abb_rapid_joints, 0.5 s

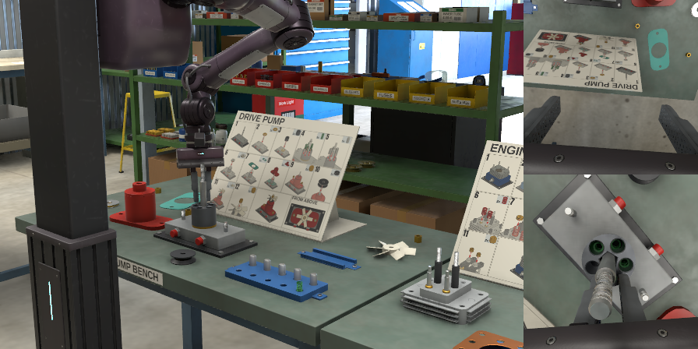R joints 72 -3 -120 91 -68 -13 132, 273 21 105, -8 -12 -99, -81 59 0, 17. L joints 141 14 -125 87 -75 49 154, 504 92 550, 0 0 -100, 0 100 0, 110. Torso joints 921. Base. Camera -908 -1270 574, 71 66 -23, 68 -74 -1
T_ROB_R: MoveAbsJ [72.0,-2.9,-119.9,91.1,-68.1,-13.4,132.3], vmax, fine, tool0;
T_ROB_R: g_MoveTo 17.4;
T_ROB_L: MoveAbsJ [140.8,14.4,-124.8,87.5,-74.9,49.2,154.2], vmax, fine, tool0;
T_ROB_L: g_MoveTo 110.0;
Set_torso [920.7];
Set_base [0.0,0.0,0.0];

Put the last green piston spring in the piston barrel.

T_ROB_R: MoveAbsJ [73.8,-2.4,-118.6,92.9,-69.4,-12.6,131.5], vmax, fine, tool0;
Set_base [0.1,0.1,0.0];
